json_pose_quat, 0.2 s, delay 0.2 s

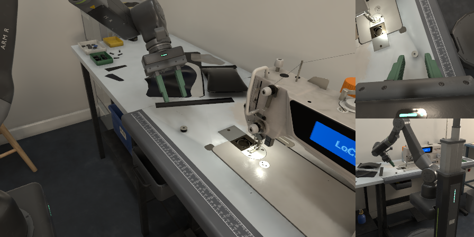R 540 107 99, -1 -61 -79, -97 21 -15, 40. Camera 218 -411 434, 45 70 -56, 85 -53 2
{"arm": {"position": [0.540, 0.107, 0.099], "rotation": [0.200, 0.578, -0.750, 0.251], "gripper": 0.040}}

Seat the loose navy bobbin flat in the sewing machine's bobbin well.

{"arm": {"position": [0.547, 0.076, 0.068], "rotation": [0.268, 0.650, -0.658, 0.268]}}
